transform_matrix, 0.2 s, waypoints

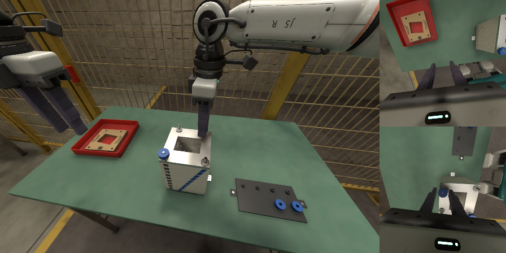R 457 -36 206, 0 0 -100, -97 24 0, 40. L 388 306 262, 0 0 -100, -14 -99 0, 46. Base. Head 1 41. Camera 154 2 473, 76 1 -65, 2 -100 0
right matrix: -0.237 -0.972 0.004 0.457 -0.972 0.237 -0.001 -0.036 0.000 -0.004 -1.000 0.206; gripper: 0.040
left matrix: 0.990 -0.144 -0.003 0.388 -0.144 -0.990 -0.001 0.306 -0.002 0.001 -1.000 0.262; gripper: 0.046
base: 0.000 0.000 0.000
head: 0.019 0.713

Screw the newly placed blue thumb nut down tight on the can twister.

right matrix: 0.255 -0.967 -0.002 0.456 -0.967 -0.255 -0.001 -0.035 0.000 0.002 -1.000 0.206
left matrix: 0.990 -0.142 -0.002 0.388 -0.142 -0.990 0.003 0.307 -0.002 -0.002 -1.000 0.262
head: 0.022 0.713
